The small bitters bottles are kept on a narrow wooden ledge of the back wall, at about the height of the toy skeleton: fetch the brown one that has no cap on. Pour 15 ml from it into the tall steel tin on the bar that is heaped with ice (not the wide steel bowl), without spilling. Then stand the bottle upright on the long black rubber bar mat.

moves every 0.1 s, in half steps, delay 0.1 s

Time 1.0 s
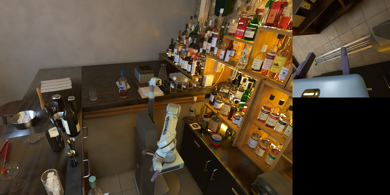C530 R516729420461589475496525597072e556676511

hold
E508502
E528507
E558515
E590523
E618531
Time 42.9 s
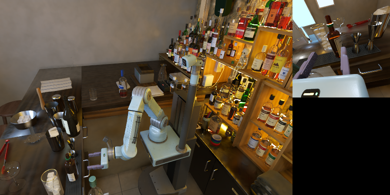C530 R433679404402500479479500598066e498623470

R516484502
R508494501
hold
hold
hold
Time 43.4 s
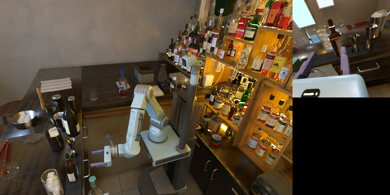C530 R436676404402500479479500598066e501621472

hold
hold
hold
hold
hold
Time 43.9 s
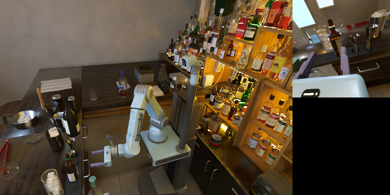C530 R436676404402500480480500598066e501621472

hold
hold
hold
hold
hold
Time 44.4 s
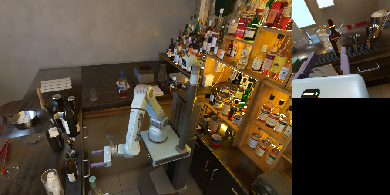C530 R436676404402500480480500598066e501621472

hold
hold
hold
hold
hold
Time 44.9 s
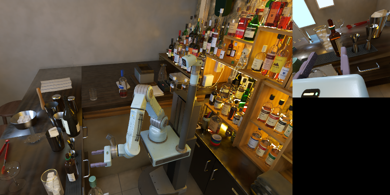C530 R436676404402500480480500598066e501621472

done
